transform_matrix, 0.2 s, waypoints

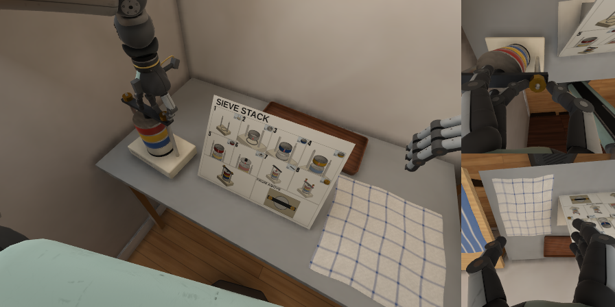R 403 -298 394, 1 0 -100, 24 97 0, 112, tips 0 -65 145, 23 64 147, 0 64 147, -23 64 147. L 544 321 258, 0 -1 -100, -42 -91 1, 27, tips 0 23 145, 23 -78 145, 0 -22 147, -23 -77 145. Base. Camera 127 17 690, 59 14 -80, 24 -97 0
right matrix: -0.970 0.243 0.010 0.403 0.243 0.970 0.000 -0.298 -0.010 0.003 -1.000 0.394; gripper: 0.112; thumb: 0.000 -0.065 0.145; index: 0.023 0.064 0.147; middle: 0.000 0.064 0.147; ring: -0.023 0.064 0.147
left matrix: 0.909 -0.418 -0.001 0.544 -0.418 -0.909 -0.008 0.321 0.002 0.008 -1.000 0.258; gripper: 0.027; thumb: 0.000 0.023 0.145; index: 0.023 -0.078 0.145; middle: 0.000 -0.022 0.147; ring: -0.023 -0.077 0.145
base: 0.000 0.000 0.000

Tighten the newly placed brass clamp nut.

right thumb: 0.000 -0.066 0.145
left matrix: 0.999 0.049 0.002 0.543 0.049 -0.999 -0.008 0.321 0.001 0.008 -1.000 0.258; gripper: 0.028; thumb: 0.000 0.025 0.145; middle: 0.000 -0.020 0.147
